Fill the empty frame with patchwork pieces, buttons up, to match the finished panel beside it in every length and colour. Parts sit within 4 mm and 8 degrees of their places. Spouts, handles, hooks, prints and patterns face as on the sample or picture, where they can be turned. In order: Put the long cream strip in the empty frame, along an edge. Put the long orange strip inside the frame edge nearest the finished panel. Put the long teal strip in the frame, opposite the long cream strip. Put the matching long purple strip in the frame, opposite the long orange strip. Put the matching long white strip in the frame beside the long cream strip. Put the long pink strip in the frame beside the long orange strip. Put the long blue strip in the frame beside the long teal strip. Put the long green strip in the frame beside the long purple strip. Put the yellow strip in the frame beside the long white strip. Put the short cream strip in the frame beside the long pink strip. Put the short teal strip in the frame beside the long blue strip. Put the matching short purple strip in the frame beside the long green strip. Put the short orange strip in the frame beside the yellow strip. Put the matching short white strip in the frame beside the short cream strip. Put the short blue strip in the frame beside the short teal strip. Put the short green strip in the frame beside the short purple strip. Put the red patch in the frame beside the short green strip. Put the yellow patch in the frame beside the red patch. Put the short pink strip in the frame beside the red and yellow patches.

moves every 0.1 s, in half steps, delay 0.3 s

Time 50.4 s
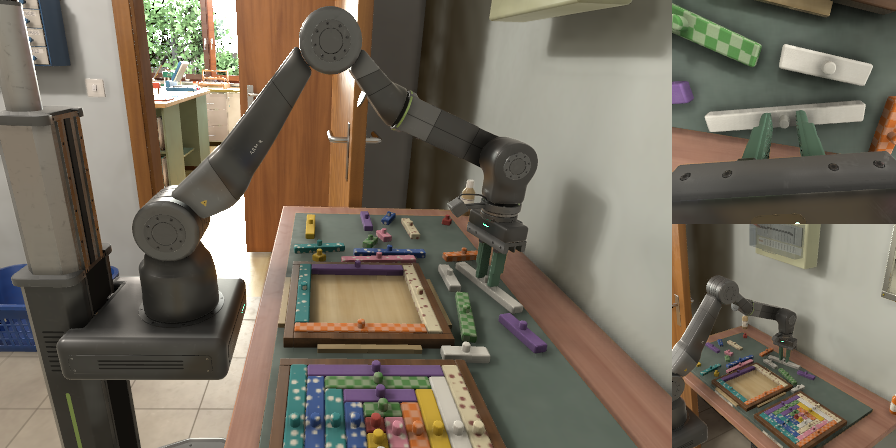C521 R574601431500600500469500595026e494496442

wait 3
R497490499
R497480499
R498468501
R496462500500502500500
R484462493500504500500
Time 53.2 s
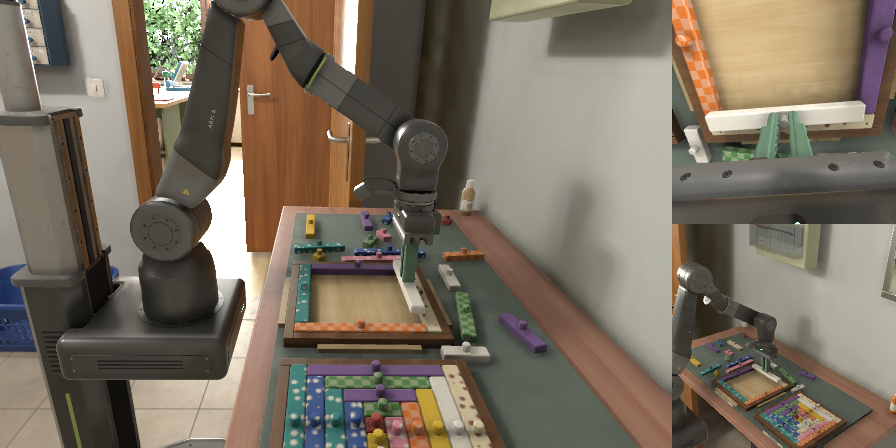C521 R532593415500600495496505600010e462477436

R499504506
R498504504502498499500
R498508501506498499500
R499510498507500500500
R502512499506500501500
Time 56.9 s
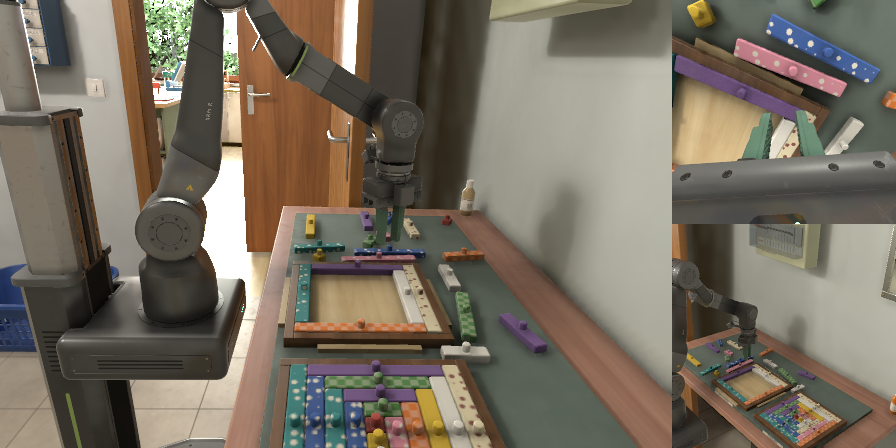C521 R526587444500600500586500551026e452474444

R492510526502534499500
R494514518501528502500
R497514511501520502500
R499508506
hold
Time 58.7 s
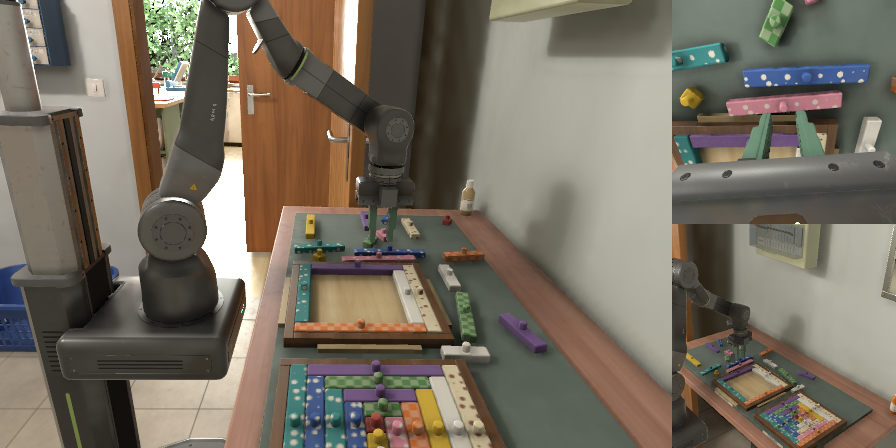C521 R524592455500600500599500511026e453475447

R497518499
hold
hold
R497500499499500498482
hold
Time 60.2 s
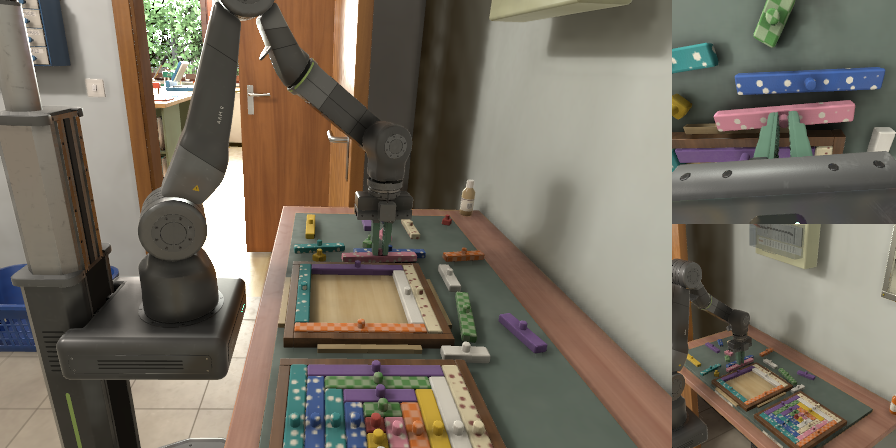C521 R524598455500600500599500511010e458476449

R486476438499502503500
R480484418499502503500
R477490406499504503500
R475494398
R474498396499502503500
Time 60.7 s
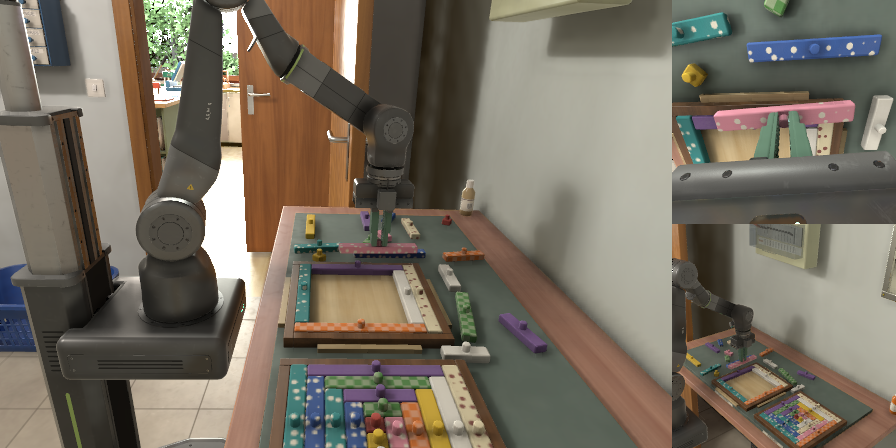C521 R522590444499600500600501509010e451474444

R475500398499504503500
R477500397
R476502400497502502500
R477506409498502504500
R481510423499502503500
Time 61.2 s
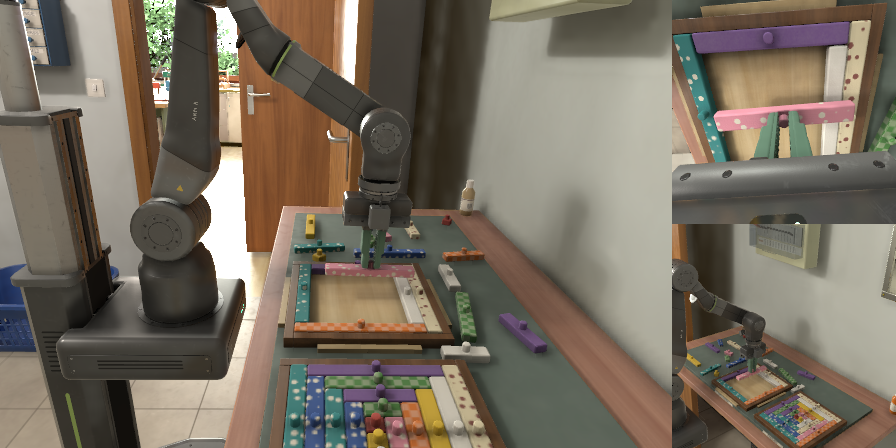C521 R515589417497600501600503506010e448473437

R487512445498504501500
R492510467498502501500
R496506486498500501500
hold
hold
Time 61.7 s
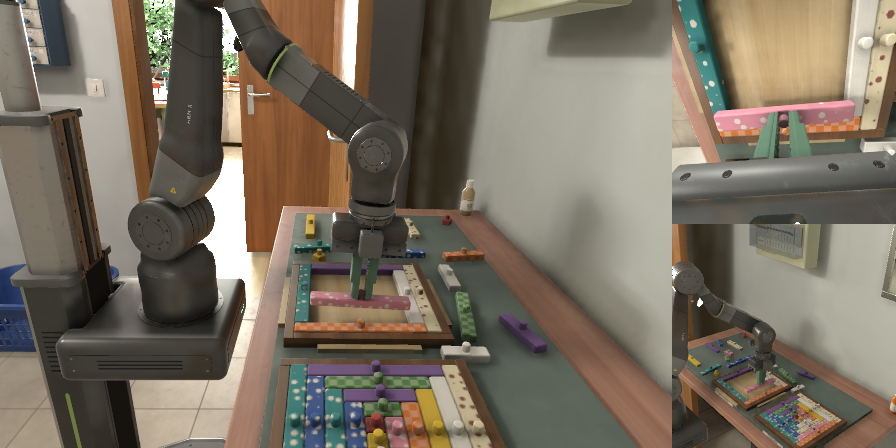C521 R511591396495600501600505504010e451474430

hold
hold
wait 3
R499508503
R499516503
R498518501
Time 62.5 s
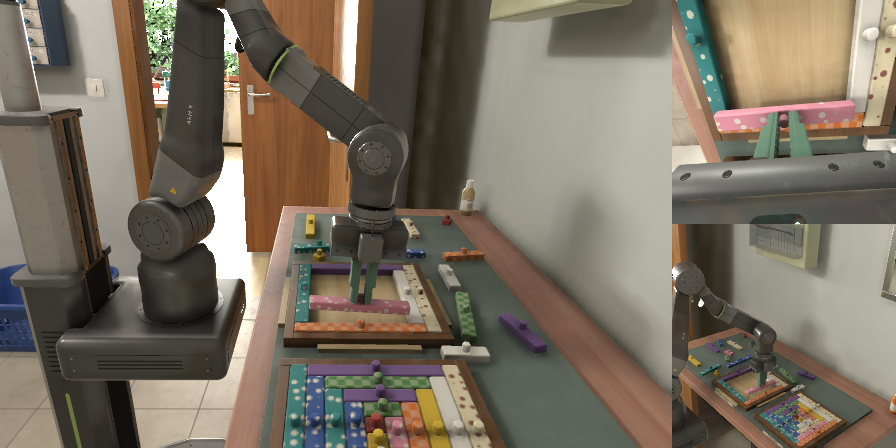C521 R510592395495600500600505504010e452474429

R498514501
R501508502
R506504501
R503506501500500496500
R500508500500500493500
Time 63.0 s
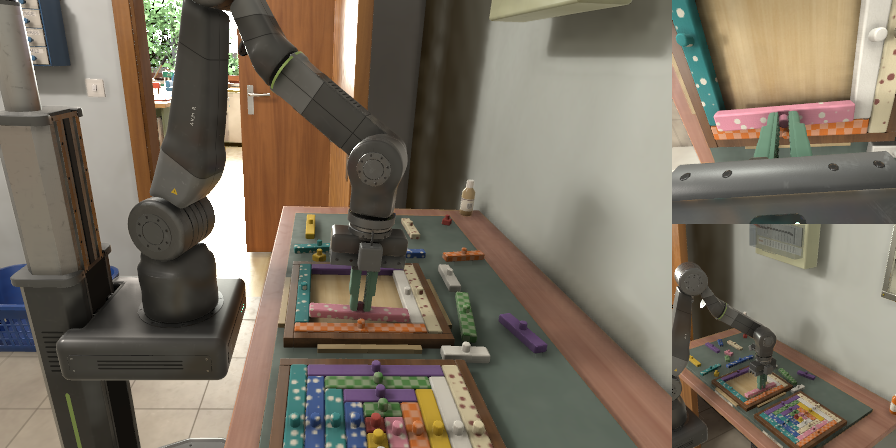C521 R511596395495600500600505504010e454475429

R497510499500500493500
R496512498500500493500
R498510497
R498506497500500500516
R499504498
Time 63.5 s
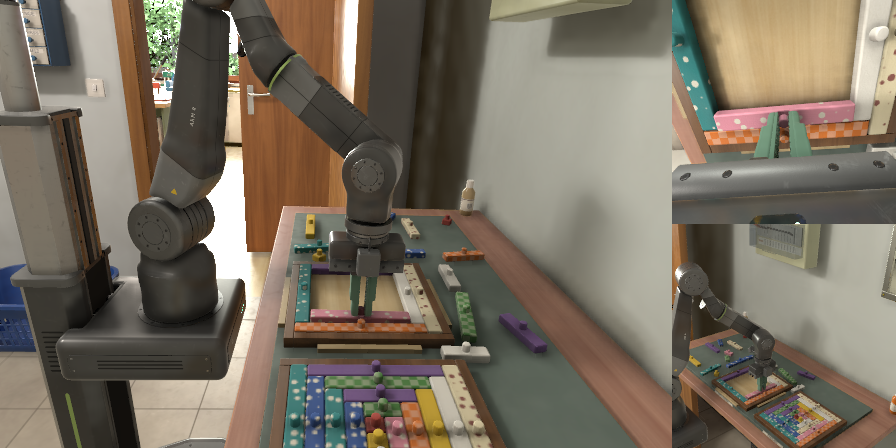C521 R511598395499600500600501504010e454475428

hold
hold
hold
hold
hold
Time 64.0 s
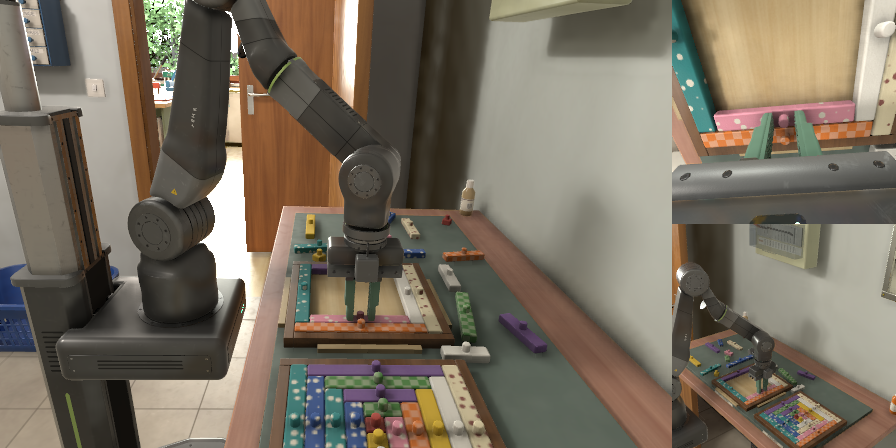C521 R511600394500600500600500504026e455475428

hold
R498482501
R500466504
R503458517
R508458535
R514464562
R522472582
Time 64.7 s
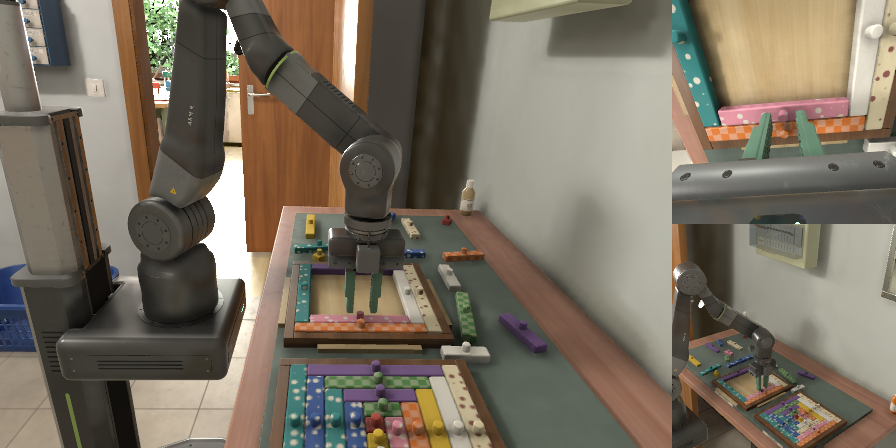C521 R511595395500600500600500504026e453474428

R526484596
R528492600500498500500
R528496603
R528498603
R528500603
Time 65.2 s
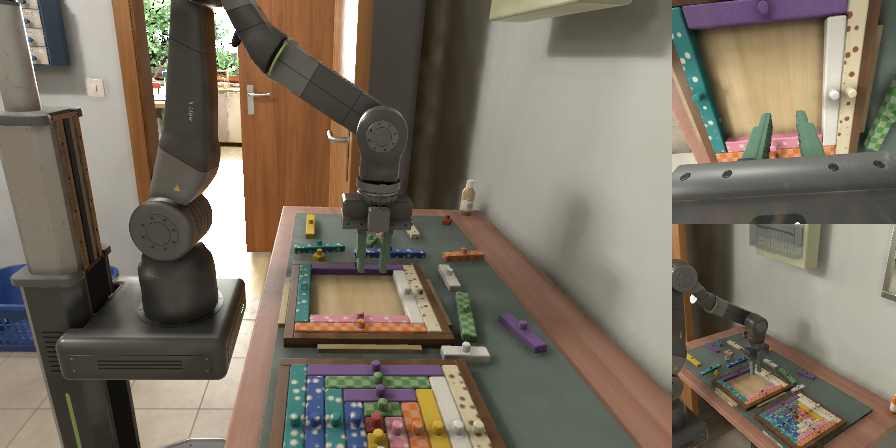C521 R517588415500600500600500504026e447472435

R529500602502498499500
R529502602
R528506600
R525510590
R521512576
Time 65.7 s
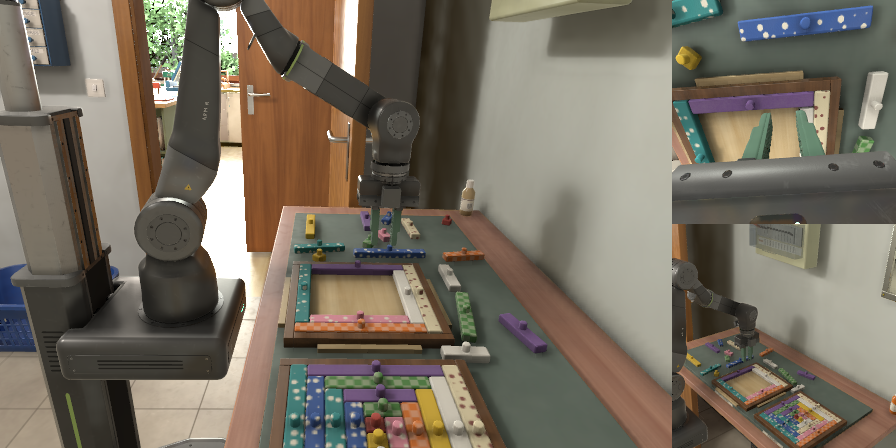C521 R525587443500600499600500506026e450473443

R515514554502498499500
R508514533
R504508514
hold
hold
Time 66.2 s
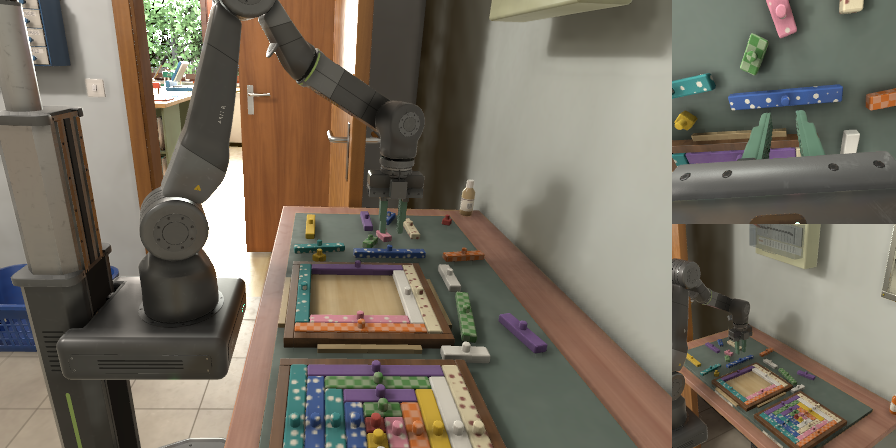C521 R531590464500600499600500506026e457476451

hold
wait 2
R498498497
hold
hold
R497500499
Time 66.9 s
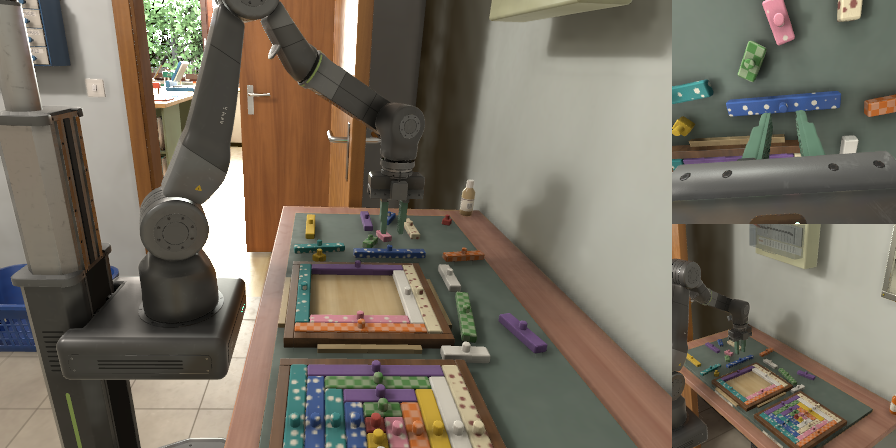C521 R531591465500600500600500506026e458477452

hold
R497502499
R499514498
R499528498
R497536499
R497536499
R497526499
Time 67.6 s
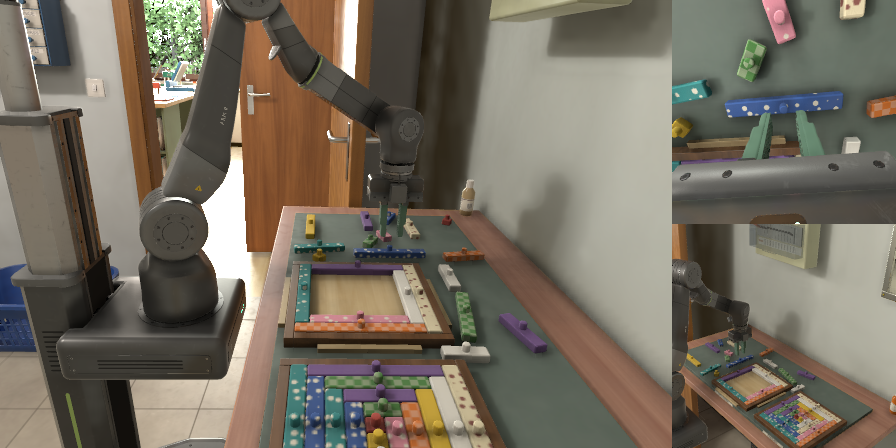C521 R531593465500600500600500506026e459477452

R499516498
R499508498
hold
hold
R497498499500500500482
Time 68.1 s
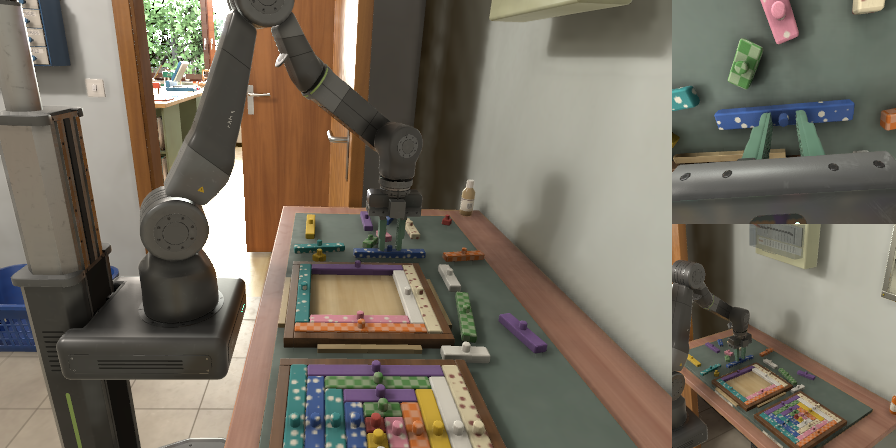C521 R531601465500600500600500506026e464479454

hold
hold
hold
hold
hold
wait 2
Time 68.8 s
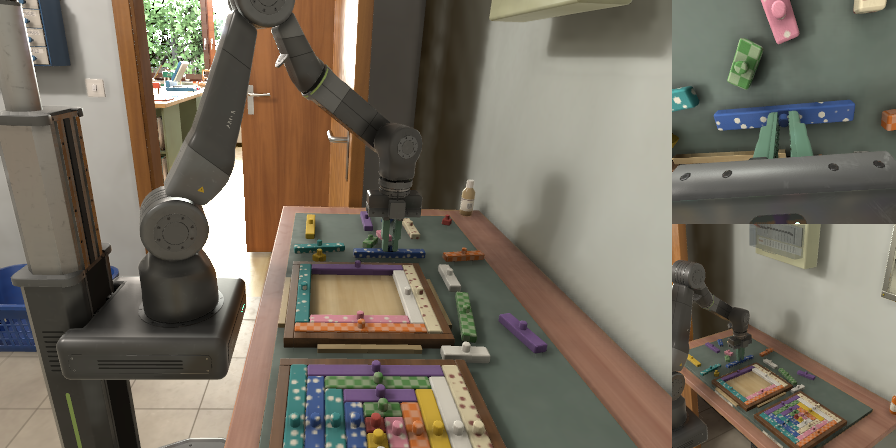C521 R531601465500600500600500506010e464479454

R500490500
R500480500
R497468499
R496462498
R493464493500492500500
R488470484500482500500
R479476473502472499500
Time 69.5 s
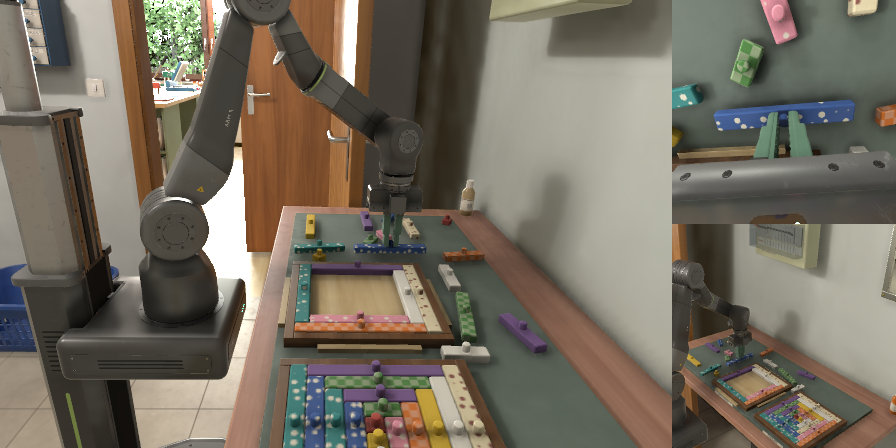C521 R531597465500600500600500506010e462478453

R470482467502466499500
R467490462502464499500
R467494457500464500500
R467496457500464500500
R467498457502464499500
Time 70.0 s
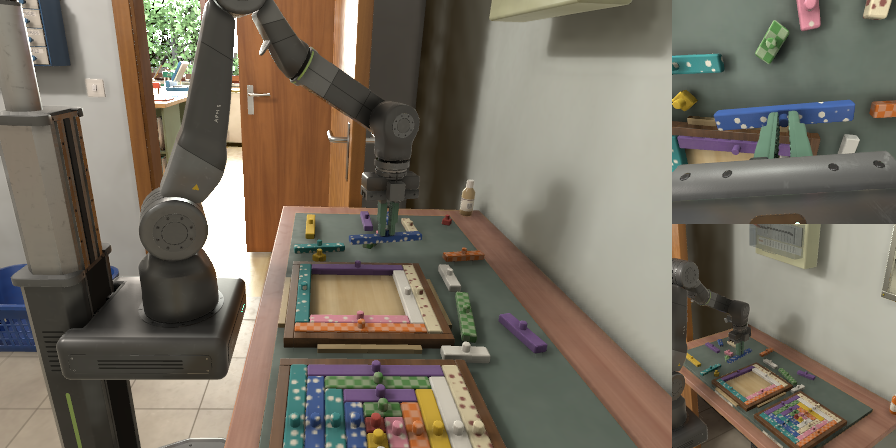C521 R527590459501600501597499526010e453475449

R465500458502464499500
R465500458499464498500
R467500457499464498500
R467498457500464500500
R465500458500464500500
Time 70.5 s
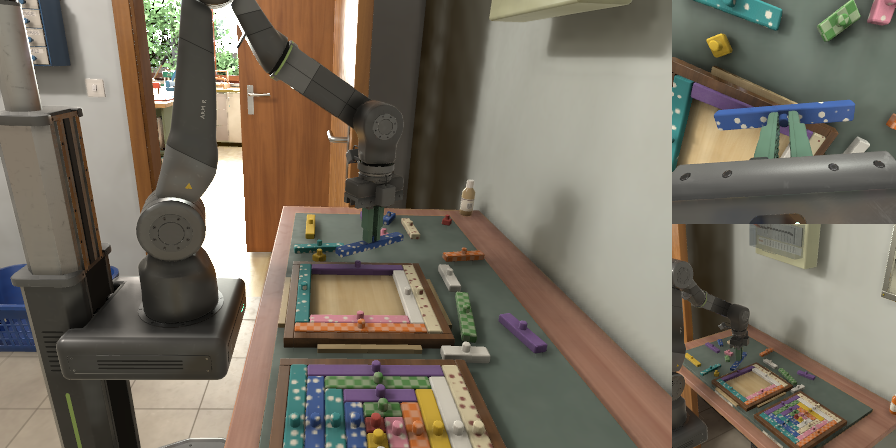C521 R518589448501600503582498557010e445472443

R466500460502464499500
R468500459502466499500
R467498457500466500500
R467498457500464500500
R466500460500464500500
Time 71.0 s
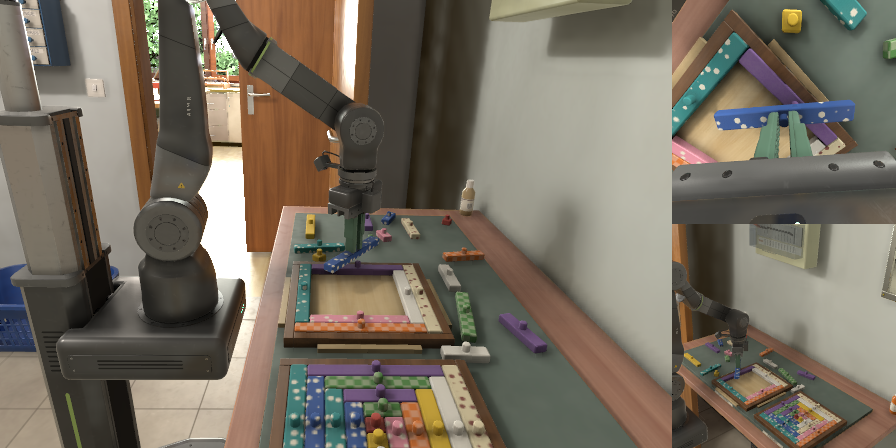C521 R508589436501600504557496582010e437471439

R466502460500464500500
R468502459500464500500
R470506462501464497500
R474508469501464497500
R482510478500472500500
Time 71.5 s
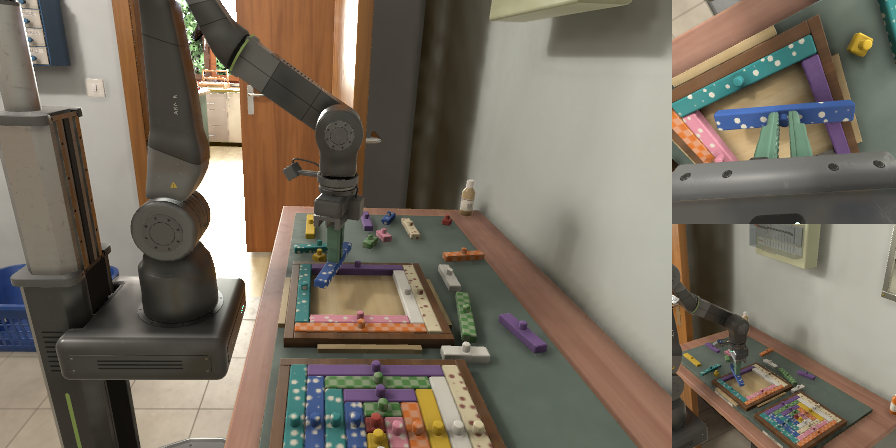C521 R499589425500600505526495596010e431470437

R490510487498480501500
R494508494
R497502499500498500500
R500500500
R500500500500500500500
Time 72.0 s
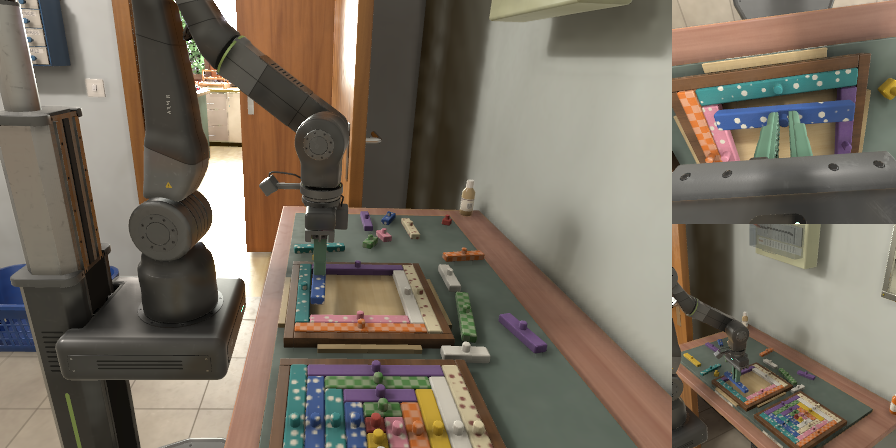C521 R493592417500600505497495600010e430470436

hold
R500508500
R500516500
R501518502
R500516500
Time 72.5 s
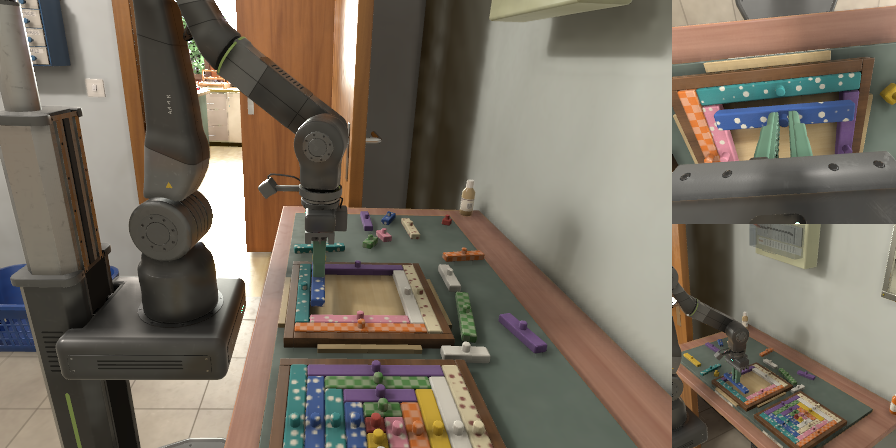C521 R493592417500600506497494600010e430470436

R501510497
R501504494
R500504496497498499500
R500508500493498500500
R498512501492500498500
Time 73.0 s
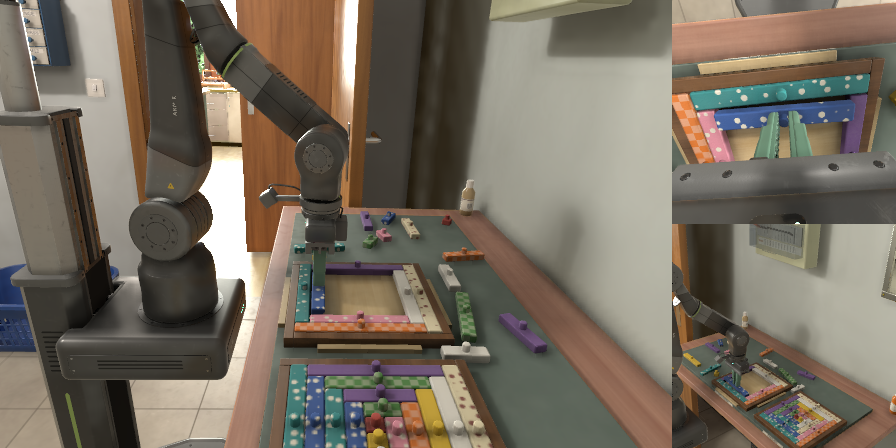C521 R493596416500600506497494600010e434470436

R495514503493500500500
R494510501
R496506500498500501516
hold
R498502501
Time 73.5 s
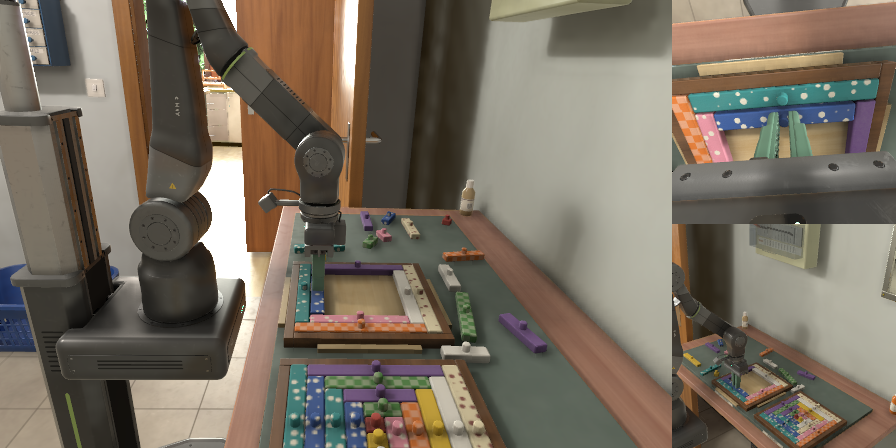C521 R493599416500600500496500600010e435470436

hold
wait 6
R501500502
hold
hold
hold
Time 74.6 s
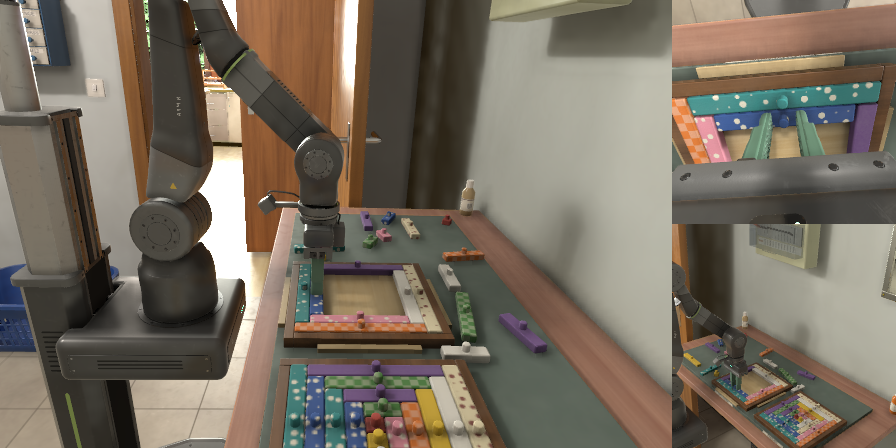C521 R492600416500600500496500600026e436471436

R498484501
R502468499
R517458497500502500500
R538456493500506500500
R565464488500508500500
R588474483500508500500
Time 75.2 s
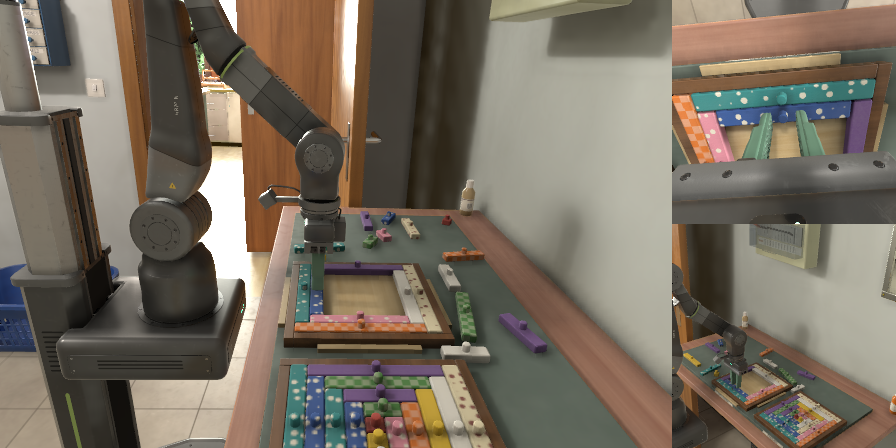C521 R493596417500600500496500600026e433470437

R601484481500510500500
R607492479500510500500
R609498478500508500500
R609500478499508498500
R607502479501510497500
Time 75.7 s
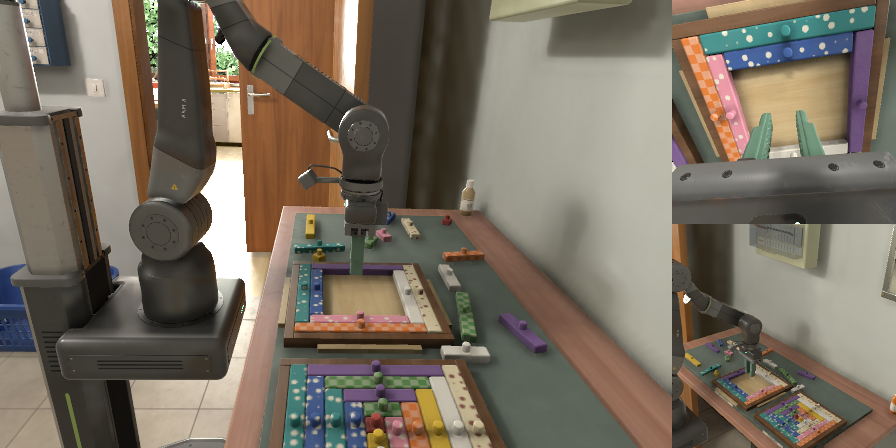C521 R512588413500600500503500600026e443472435

R605504480501510497500
R596508481500508500500
R580510486500508500500
R555512490499508498500
R532512495
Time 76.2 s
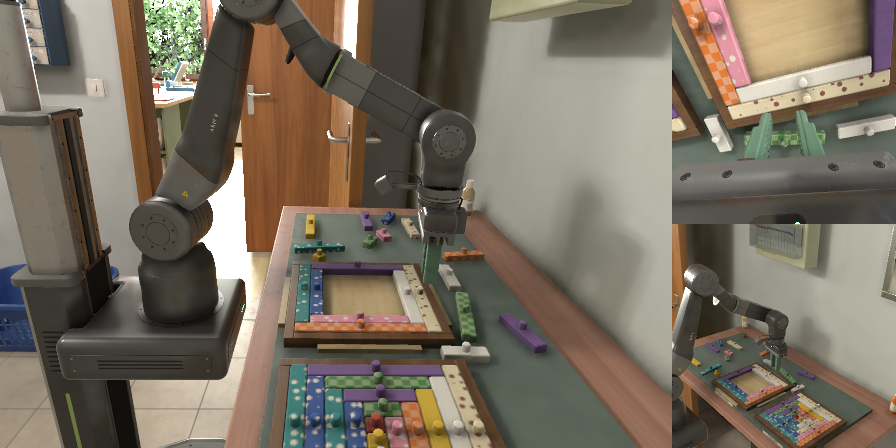C521 R543588407500600500512500599026e468480432

R513506499499502498500
hold
hold
hold
hold
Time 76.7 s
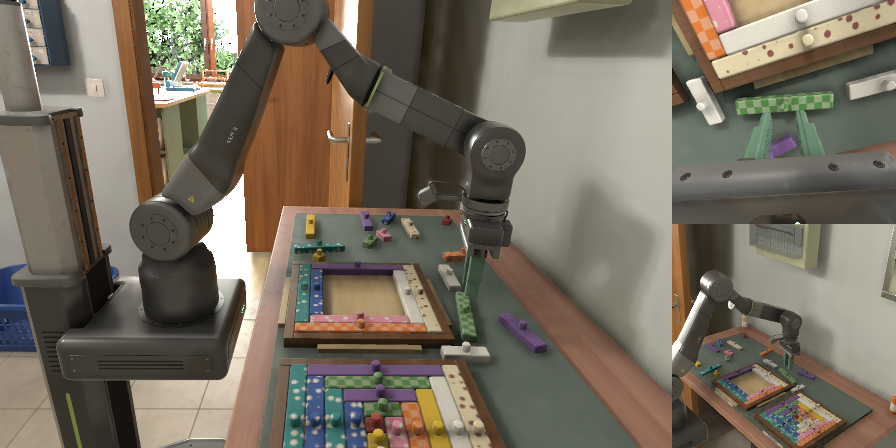C521 R557591404500600500518500598026e480486430

hold
hold
hold
R497498499
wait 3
R497514502
R497530502
R498536501
R498534501
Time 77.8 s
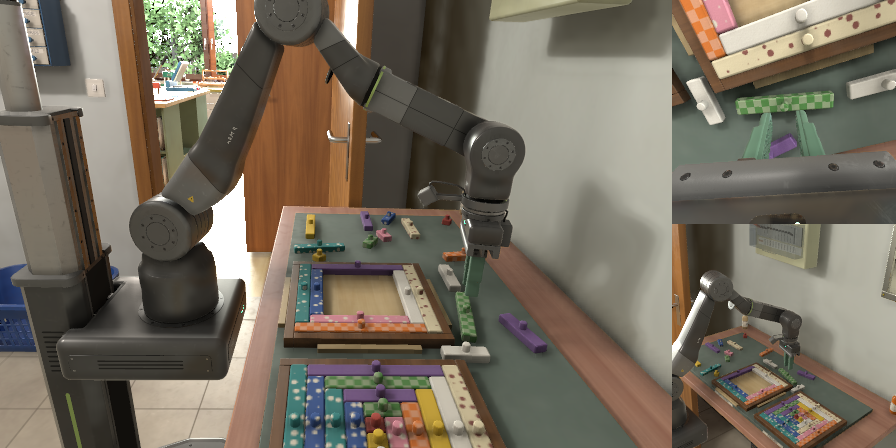C521 R557591404500600500518500598026e480486430

R498526501
R498518501
hold
hold
R497498499500502500482
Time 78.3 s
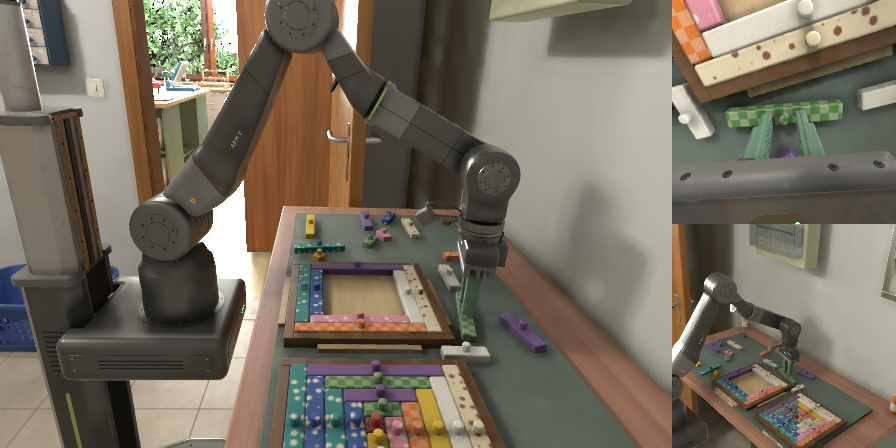C521 R557600404500600500518500598026e484489430

hold
hold
hold
hold
hold
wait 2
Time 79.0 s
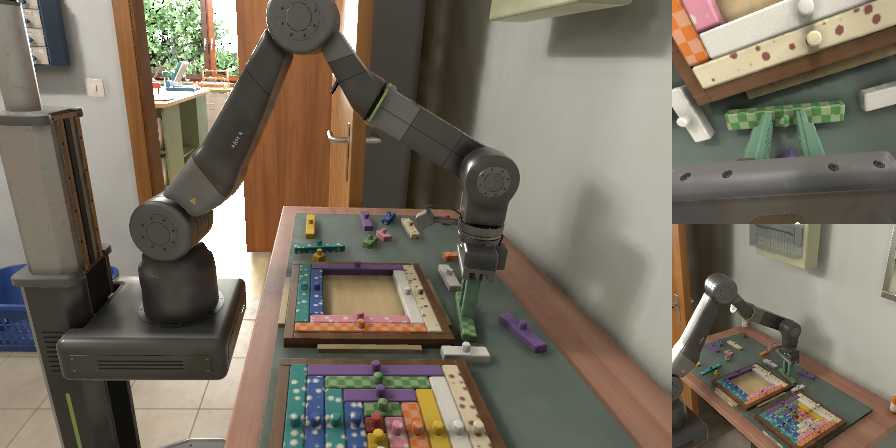C521 R557601404500600500518500598026e485489430

hold
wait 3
R498490501
R498480501
R497468502
R497462502
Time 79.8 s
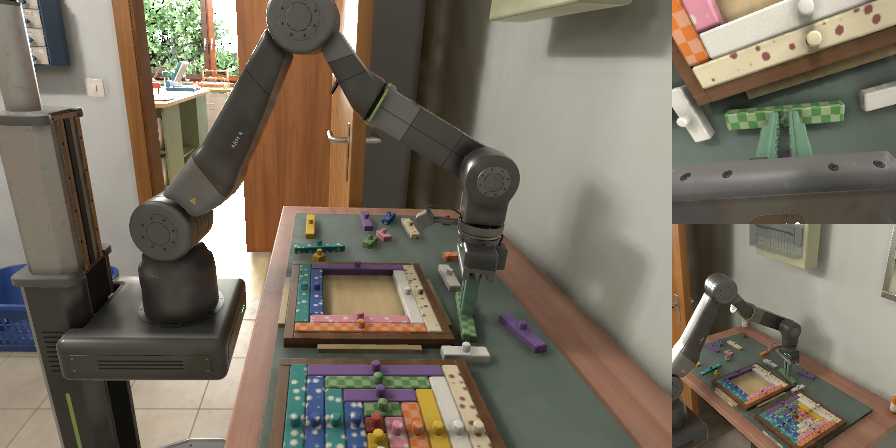C521 R557601404500600500518500598010e485489430

R490464506502508499500
R482470513502520499500
R470476521502530499500
R460482527502536499500
R452488529501538497500
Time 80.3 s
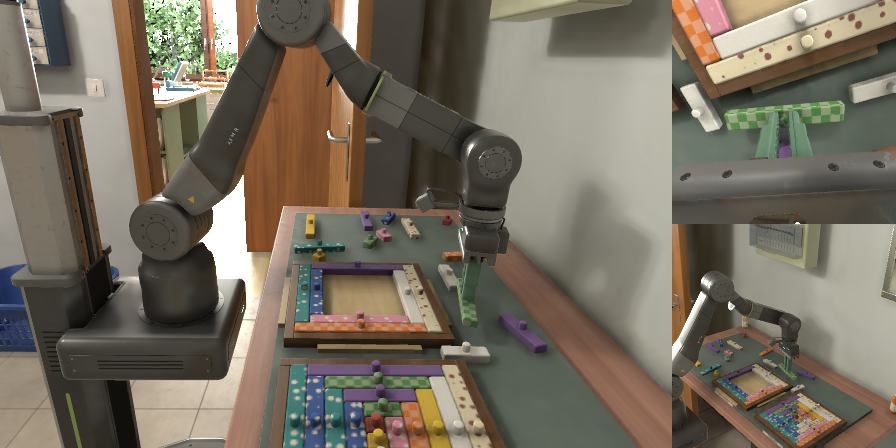C521 R556593405500600500521500598010e480486430

R452492532501538497500
R450496533502538499500
R450498533502538499500
R450498533502538499500
R450498533502538499500
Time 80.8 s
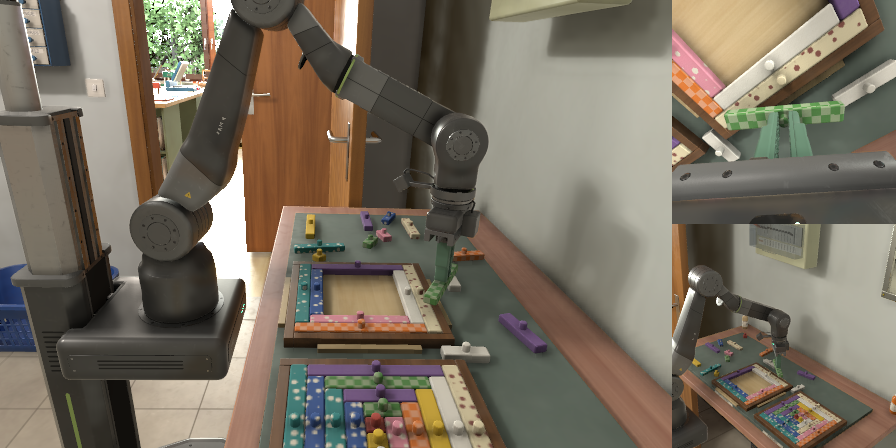C521 R545589412502600501552498586010e469480434

R451500530502538499500
R452498532502538499500
R450498533502538499500
R450500533502538499500
R449500531502538499500
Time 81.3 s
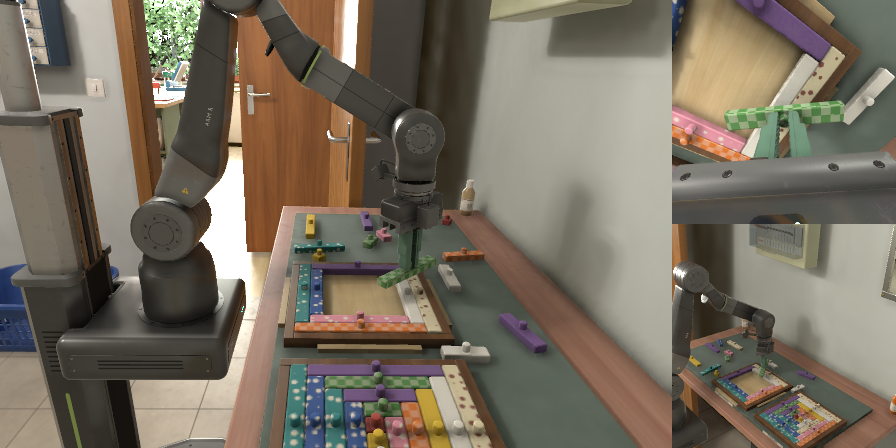C521 R532589421504600501579496561010e457475437

R452502532502538499500
R457506529502540499500
R464508525502538499500
R473510517502530499500
R485510509502522499500
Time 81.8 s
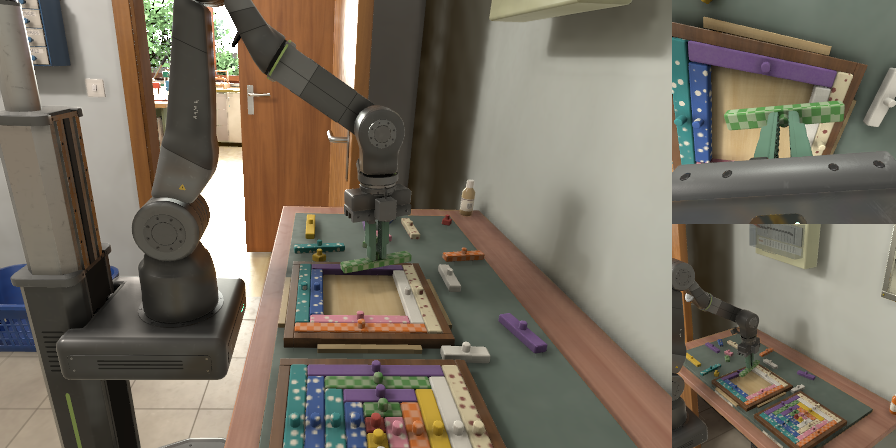C521 R518589430505600501596495528010e444472439

R493506504
R498502501
hold
hold
hold
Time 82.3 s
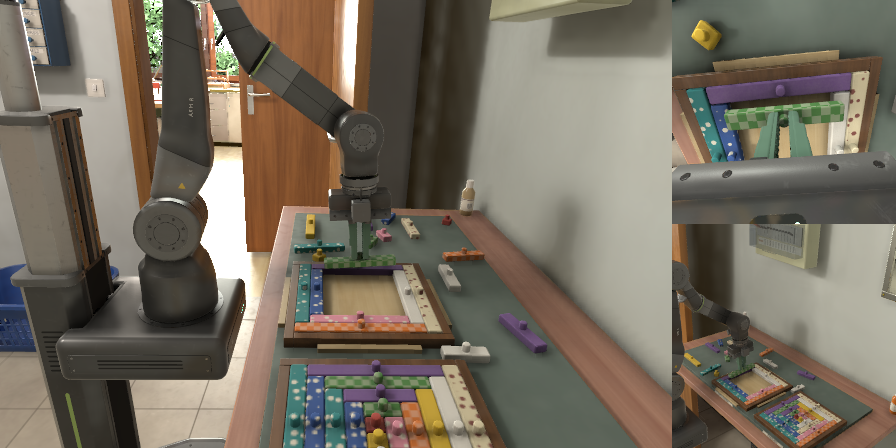C521 R512592434506600500600494504010e440471440

hold
hold
R502500499
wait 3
R498506501500502500500
R497514499
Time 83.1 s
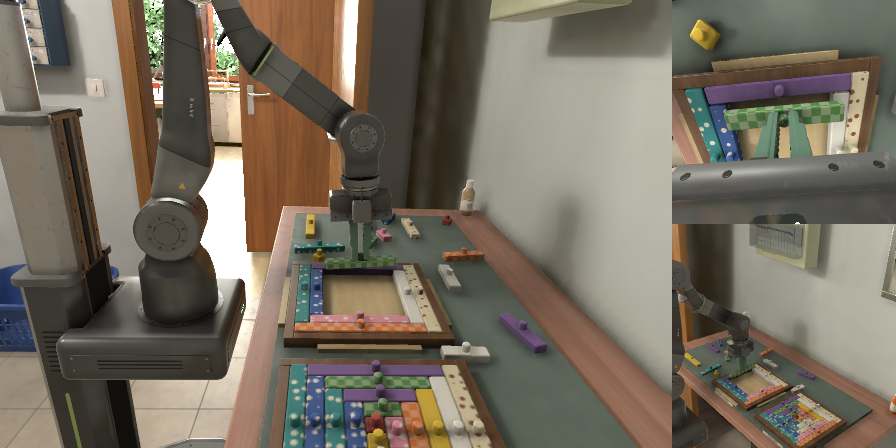C521 R513592434506600500600494504010e441471440

R497518499
R497518499
R496512500
R493506500
R496504500499500503500
R500506500500500507500
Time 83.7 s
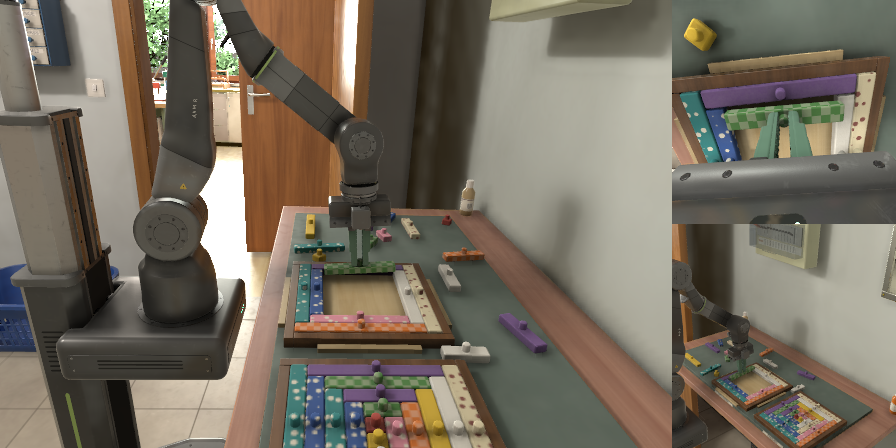C521 R512596434506600500600494503010e443472440

R501512502501500509500
R502514503500500507500
R502510503
R500506504501500502516
hold
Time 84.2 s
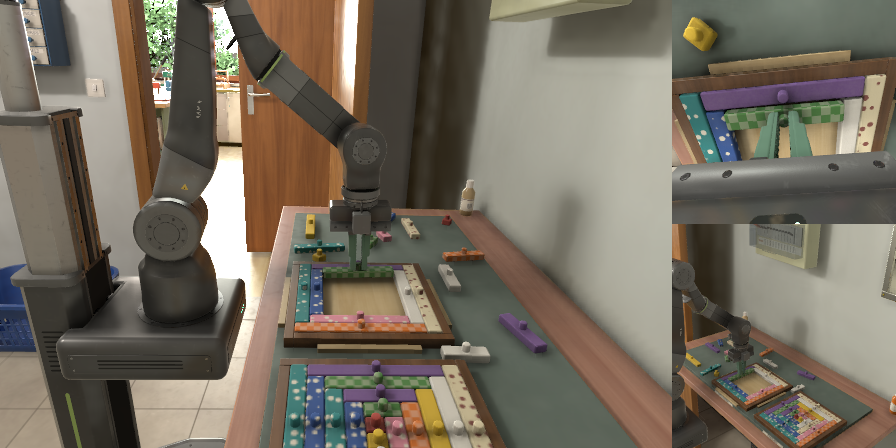C521 R512598434502600500600498503010e447472441

hold
hold
hold
hold
hold
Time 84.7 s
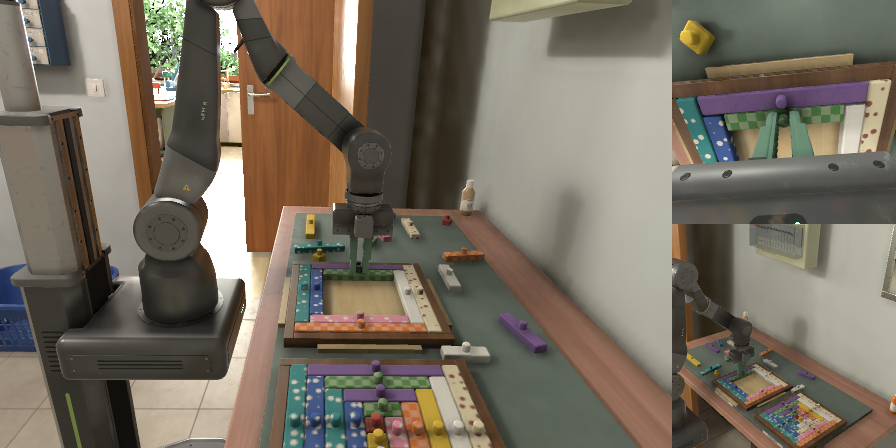C521 R512600435500600500600500503023e450473441

hold
R498484501
R498468501
R494458509500490500500
R489458521500480500500
R484464535500472500500
R482474546500466500500
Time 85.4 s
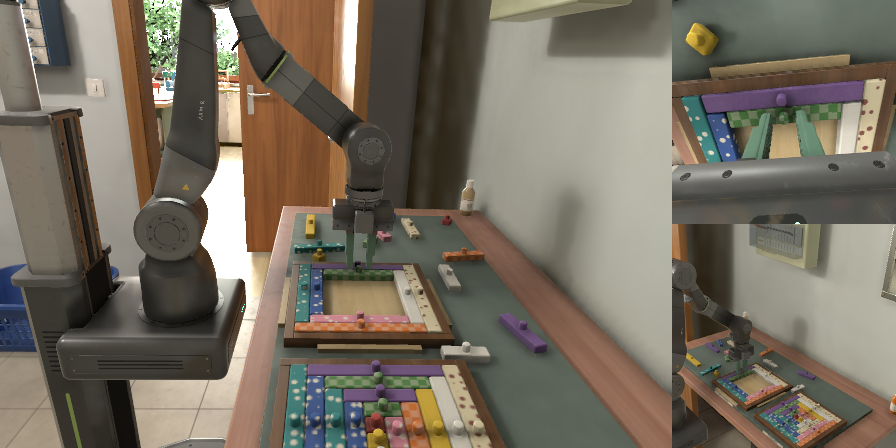C521 R512596435500600500600500503026e447472441

R478484556500464500500
R474492558500464500500
R474496558500464500500
R477498559500464500500
R477500559500464500500
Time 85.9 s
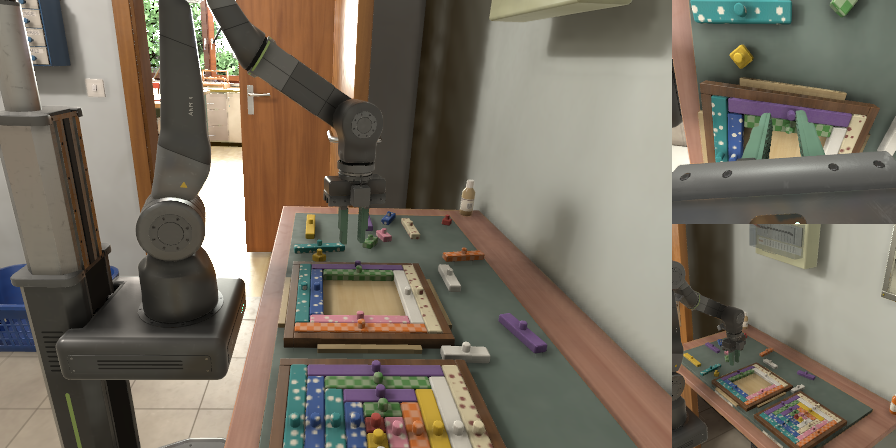C521 R508588445500600500595500530026e436471441

R476500560501462502500
R474498558501462502500
R476498557502464499500
R477500559502464499500
R477500559501464502500
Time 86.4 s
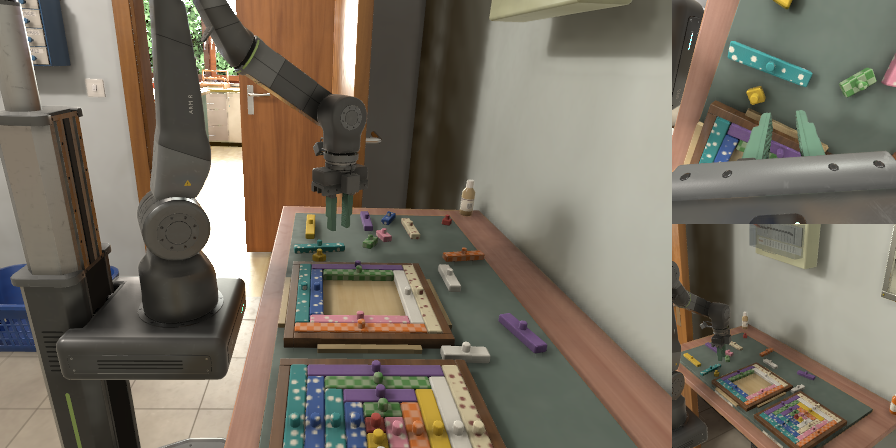C521 R501588462500600499579500562026e433470442

R476500560501464502500
R474500558501464502500
R476500557500464500500
R477500559502464499500
R477502559503464501500
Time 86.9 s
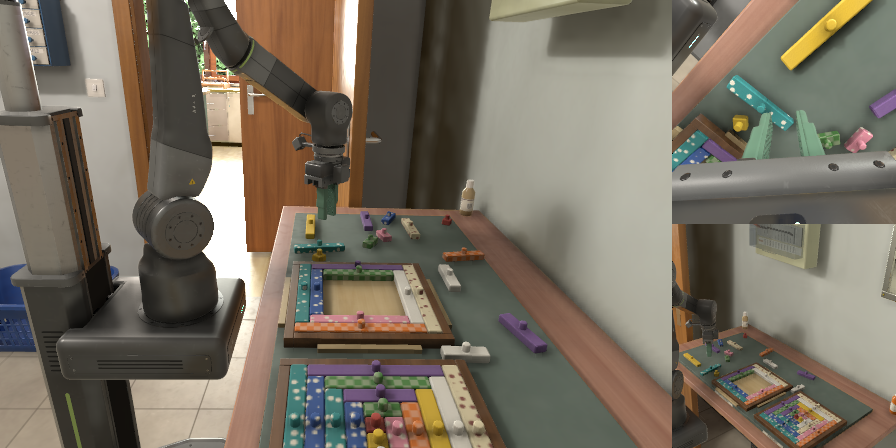C521 R495587478500600499552500585026e431470445

R476504557501464502500
R479506550500464500500
R482510544500464500500
R487514529501470502500
R492514517501480502500
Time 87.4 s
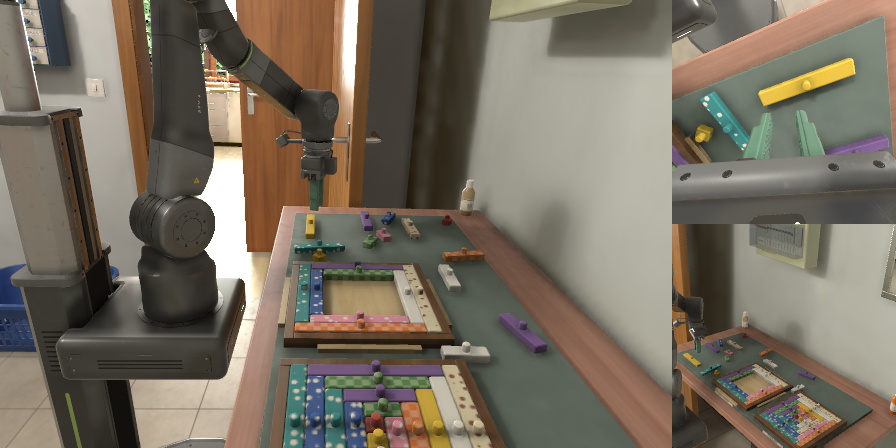C521 R488588495500600500520500598026e433471449

R497508507502490499500
hold
hold
R499500498
R499500498
